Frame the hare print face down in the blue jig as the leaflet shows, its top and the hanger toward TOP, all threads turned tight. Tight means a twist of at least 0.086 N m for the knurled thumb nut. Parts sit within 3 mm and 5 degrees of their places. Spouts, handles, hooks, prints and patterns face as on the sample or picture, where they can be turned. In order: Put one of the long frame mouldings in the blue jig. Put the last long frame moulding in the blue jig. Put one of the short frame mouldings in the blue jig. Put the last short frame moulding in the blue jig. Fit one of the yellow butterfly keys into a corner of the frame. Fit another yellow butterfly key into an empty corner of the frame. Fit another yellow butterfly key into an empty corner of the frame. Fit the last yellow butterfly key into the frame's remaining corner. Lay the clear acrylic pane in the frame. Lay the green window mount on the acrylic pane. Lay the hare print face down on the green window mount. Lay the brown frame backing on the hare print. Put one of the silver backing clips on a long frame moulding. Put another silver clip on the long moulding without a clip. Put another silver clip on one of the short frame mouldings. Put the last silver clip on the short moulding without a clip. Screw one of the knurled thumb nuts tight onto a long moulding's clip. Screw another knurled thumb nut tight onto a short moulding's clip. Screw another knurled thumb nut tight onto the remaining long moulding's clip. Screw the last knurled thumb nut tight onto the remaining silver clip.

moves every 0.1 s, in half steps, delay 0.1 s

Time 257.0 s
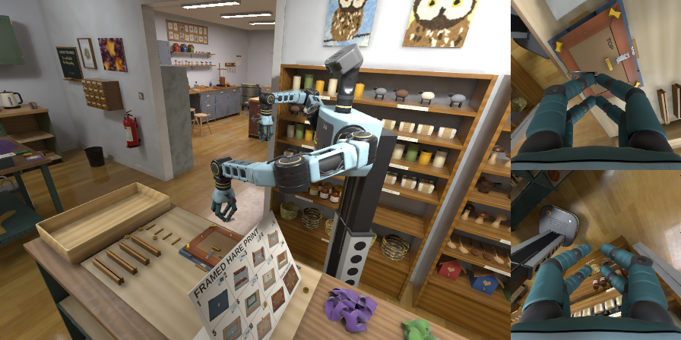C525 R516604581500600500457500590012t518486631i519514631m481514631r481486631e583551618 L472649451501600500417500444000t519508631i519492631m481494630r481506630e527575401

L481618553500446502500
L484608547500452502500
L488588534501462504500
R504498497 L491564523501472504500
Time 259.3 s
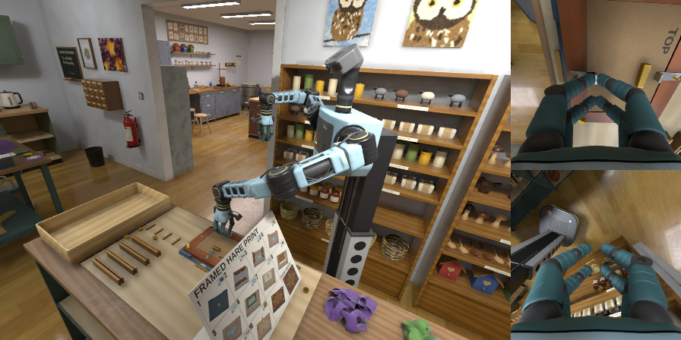C525 R516604581500600500457500590012t518486631i519514631m481514631r481486631e583551618 L470679463500600500450500413000t519508631i519492631m481494630r481506630e525591421

L504518499
L504518497
L504514497
hold
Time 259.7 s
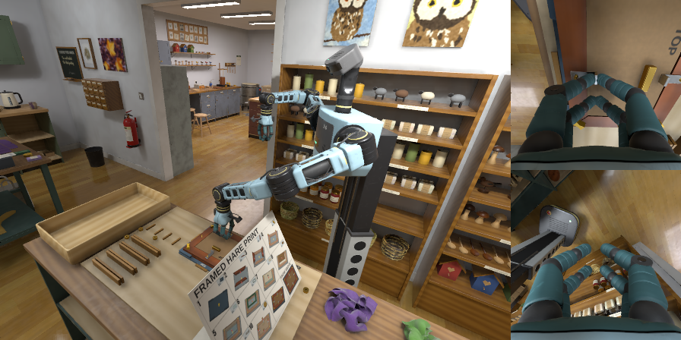C525 R516604581500600500457500590012t518486631i519514631m481514631r481486631e583551618 L470682463500600500450500413000t519508631i519492631m481494630r481506630e525593423

hold
hold
Lt500494498i500509496m500508497r500492497
Lt500498499i500503499m500503499r500497499
Lt500501500i500499500m500499500r500501500
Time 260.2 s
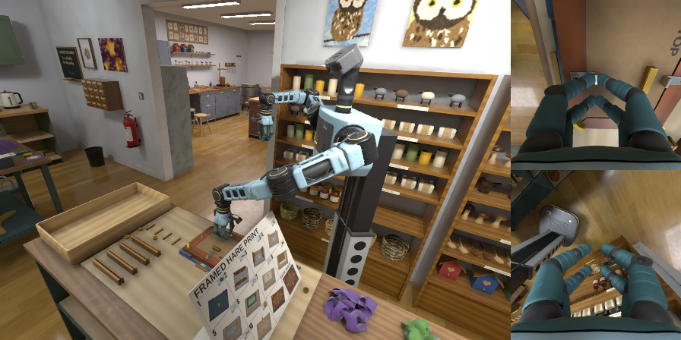C525 R516604581500600500457500590012t518486631i519514631m481514631r481486631e583551618 L470683463500600500450500413000t519508631i519493631m481494630r481506630e525593423

Lt500503500i500497500m500497500r500503500
Lt500505500i500495500m500495500r500505500
Lt500506500i500493500m500494500r500506500
Lt500504500i500493501m500494501r500506501
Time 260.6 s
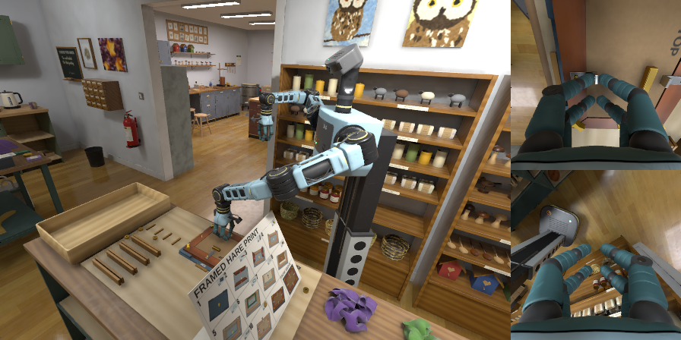C525 R516604581500600500457500590012t518486631i519514631m481514631r481486631e583551618 L470683463500600500450500413007t519512631i519490630m481490630r481510630e525593423

Li500493501
L502498498i500494501
L502494498
L502486500r500501500
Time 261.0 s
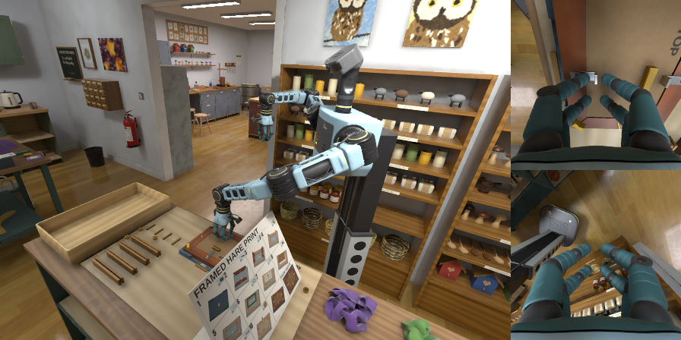C525 R516604581500600500457500590012t518486631i519514631m481514631r481486631e583551618 L470683463500600500450500413016t519515631i519484631m481486631r481514631e525593423

L502468500i500500501
L502450498i500503500
L504424497
L502404498
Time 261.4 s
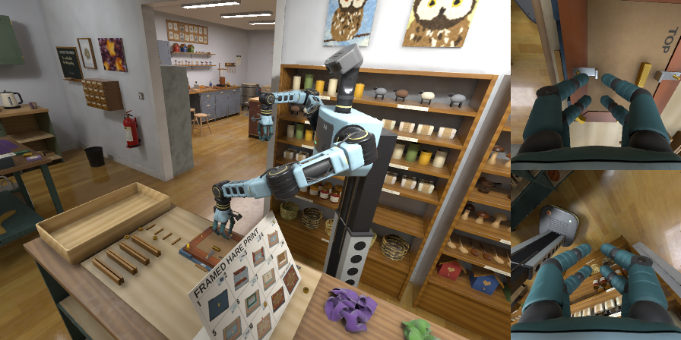C525 R516604581500600500457500590012t518486631i519514631m481514631r481486631e583551618 L470678463500600500450500413016t519515631i519483632m481486631r481515631e525591421

L504386497
L502378498
L502372498
L502374500e495434475
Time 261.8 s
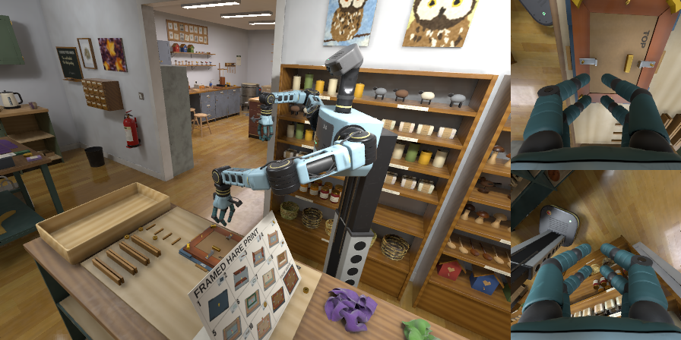C525 R516604581500600500457500590012t518486631i519514631m481514631r481486631e583551618 L470660463499600500450499413015t519515631i519484631m481486631r481515631e524583414

L504382499e495440480
L504396497
L504428497
L502460498
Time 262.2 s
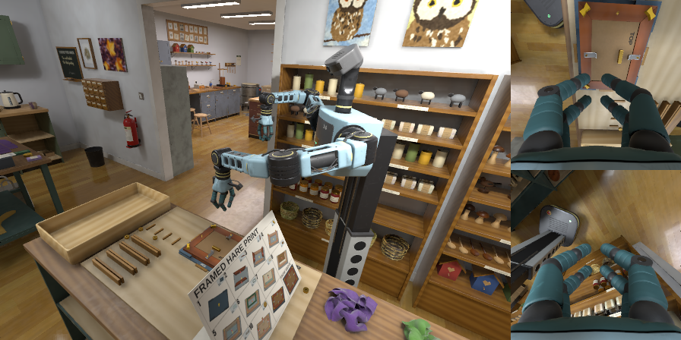C525 R516604581500600500457500590012t518486631i519514631m481514631r481486631e583551618 L470641463499600500450499413015t519515631i519484631m481486631r481515631e523573410

hold
hold
hold
hold
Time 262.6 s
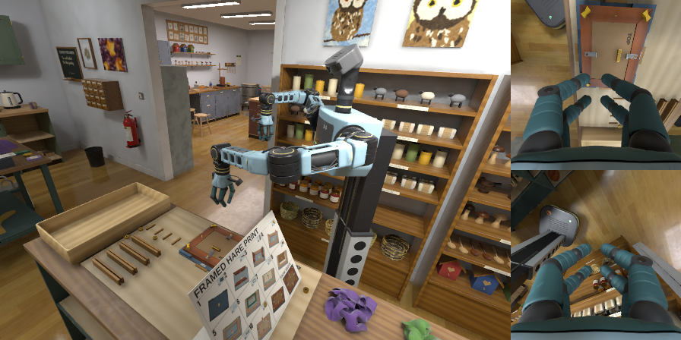C525 R516604581500600500457500590012t518486631i519514631m481514631r481486631e583551618 L470638463500600500450500413015t519515631i519484631m481486631r481515631e523571409

hold
B502497502
B504492506
B508485511
B511478516
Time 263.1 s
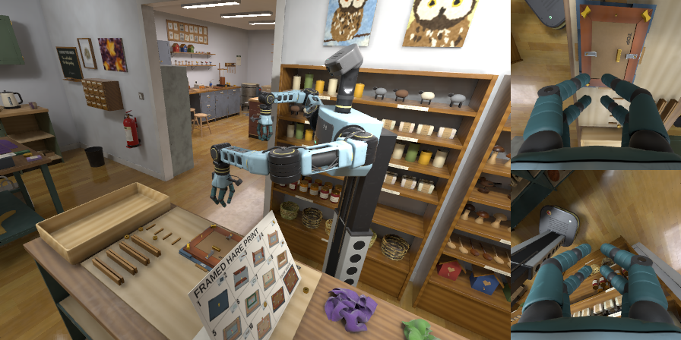C525 R515604581500600500456500590012t518486631i519514631m481514631r481486631e582551619 L469638463500600500451500413015t519515631i519484631m481486631r481515631e522571410

L501500504500500500500 B515472520
B517467524
B520462528
B523457532
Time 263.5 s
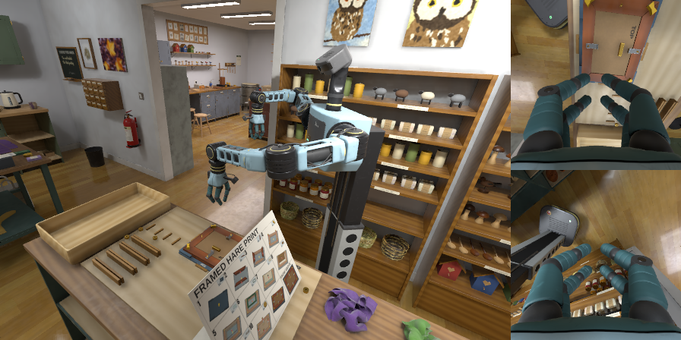C525 R502604588500600500451500587012t518486631i519514631m481514631r481486631e568551628 L464638467500600500456500410015t519515631i519484631m481486631r481515631e521571416

B526452535
L500500500 B529448538
B531444541
B533441543
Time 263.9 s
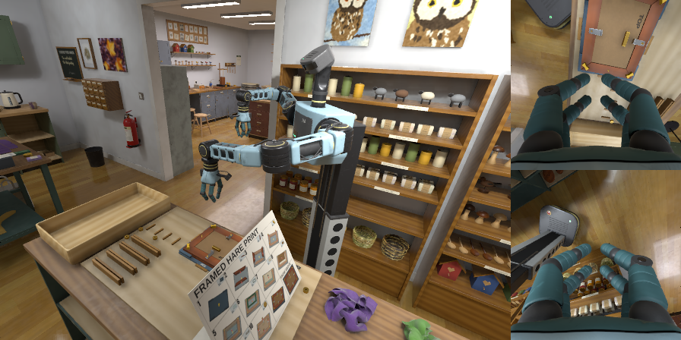C525 R484604595500600500443500582012t518486631i519514631m481514631r481486631e544551642 L457638471500600500464500407015t519515631i519484631m481486631r481515631e517571427

B534439545
B535437546
B536436548
B536435548
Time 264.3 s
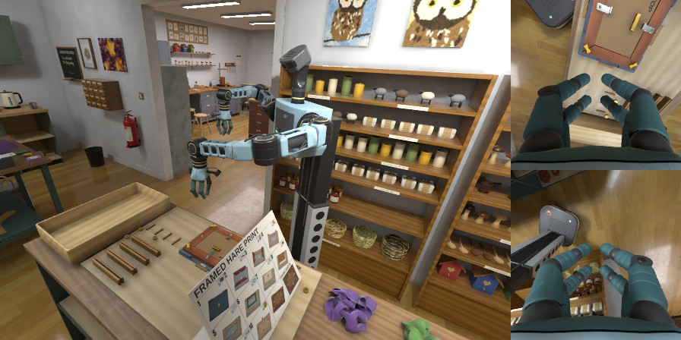C525 R452604604500600500432500573012t518486631i519514631m481514631r481486631e510551658 L443638478500600500478500402015t519515631i519484631m481486631r481515631e511571440

B537435548
B536436547
B536437547
B534438546
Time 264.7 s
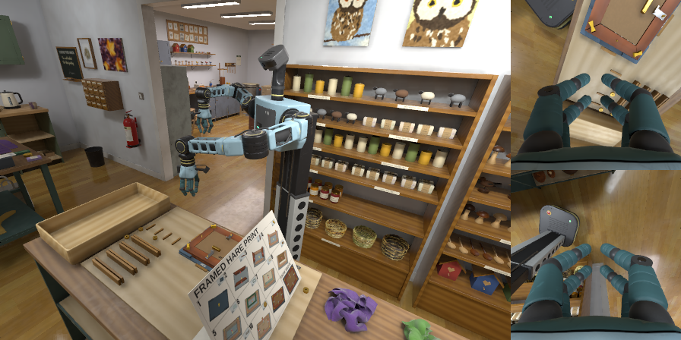C525 R421604608500600500423500563012t518486631i519514631m481514631r481486631e471551669 L429638482500600500492500400015t519515631i519484631m481486631r481515631e502571454

B533440544
B531444542
B530447539
B527451536
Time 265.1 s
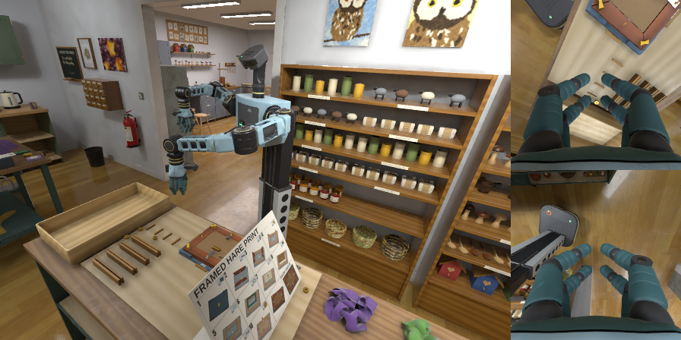C525 R393604608500600500415500553012t518486631i519514631m481514631r481486631e434551674 L417638484500600500504500400015t519515631i519484631m481486631r481515631e492571464

B524455533
B521460530
B519465526
B516471521
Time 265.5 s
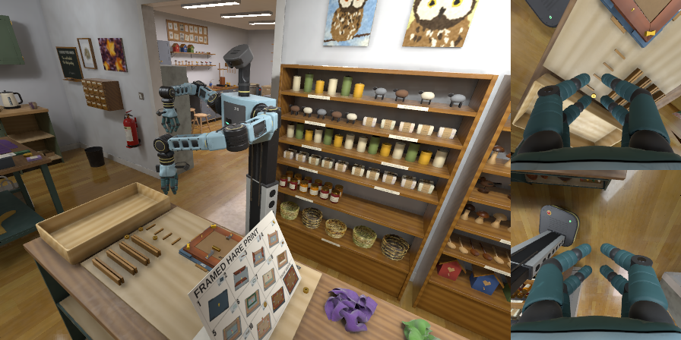C525 R372604605500600500411500545012t518486631i519514631m481514631r481486631e406551675 L407638484500600500513500401015t519515631i519484631m481486631r481515631e484571472

B512477517
B509483512
B506489508
hold
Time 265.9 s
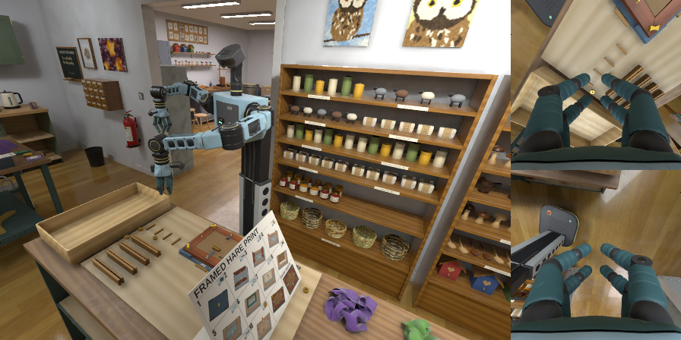C525 R362604603500600500409500541012t518486631i519514631m481514631r481486631e391551675 L403638483500600500518500402015t519515631i519484631m481486631r481515631e479571476

hold
hold
hold
hold
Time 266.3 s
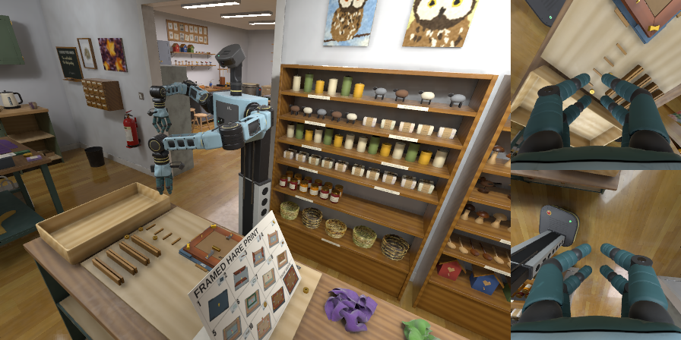C525 R362604603500600500409500541012t518486631i519514631m481514631r481486631e389551675 L403638483500600500518500402015t519515631i519484631m481486631r481515631e479571476

hold
R500502502 L502502500
R504510499e498514498 L504510499e498512500
R506522499e498528498 L506524499e498526500
